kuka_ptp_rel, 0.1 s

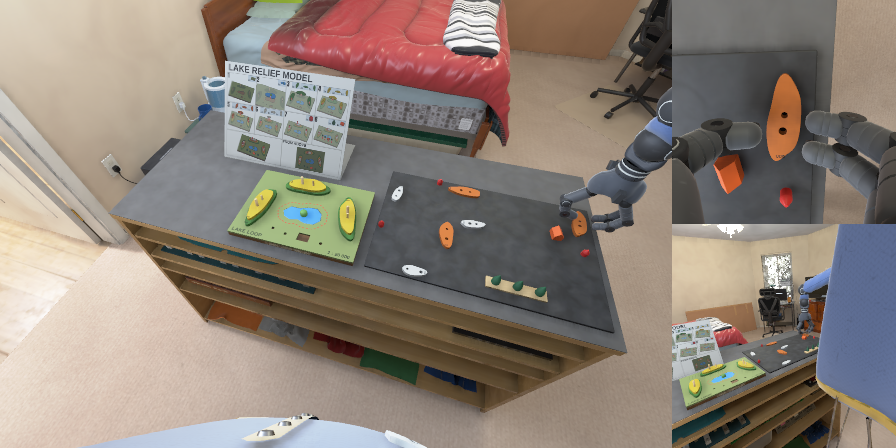R joints 102 53 -126 83 -64 10 -138, 812 -552 31, 0 0 -100, -21 -98 0, 37, tips 0 -31 159, 15 28 160, -15 28 160. Torso joints 768. Base. Camera 132 6 717, 61 13 -78, 20 -98 -1

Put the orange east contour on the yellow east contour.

PTP_REL {A1 -0.30, A2 -0.10, A3 0.01, A4 -0.21, A5 0.16, A6 0.05, A7 -0.06}
GRIP(29.3)
